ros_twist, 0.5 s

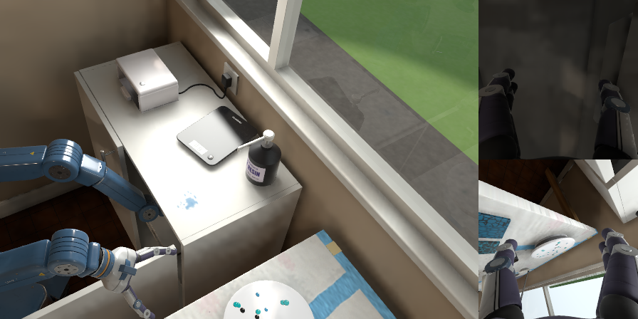R 784 27 440, 65 23 -72, -2 96 29, 126, tips 0 -75 146, 12 74 147, -12 74 147. L 799 500 125, 83 54 -14, -11 -8 -99, 126, tips 0 74 146, 12 -74 147, -12 -74 147. Camera 974 -355 1401, -7 63 -77, 97 22 9

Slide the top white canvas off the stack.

right_twist: {linear: {x: 0.000, y: 0.000, z: 0.000}, angular: {x: 0.00, y: 0.00, z: 0.00}}
right_gripper: {position: 0.126}
right_thumb: {thumb_x: 0.000, thumb_y: 0.000, thumb_z: 0.000}
right_index: {index_x: 0.000, index_y: 0.000, index_z: 0.000}
right_middle: {middle_x: 0.000, middle_y: 0.000, middle_z: 0.000}
left_twist: {linear: {x: -0.002, y: -0.001, z: 0.004}, angular: {x: 0.00, y: 0.00, z: 0.00}}
left_gripper: {position: 0.126}
left_thumb: {thumb_x: 0.000, thumb_y: -0.018, thumb_z: 0.005}
left_index: {index_x: 0.000, index_y: 0.010, index_z: 0.000}
left_middle: {middle_x: 0.000, middle_y: 0.010, middle_z: 0.000}
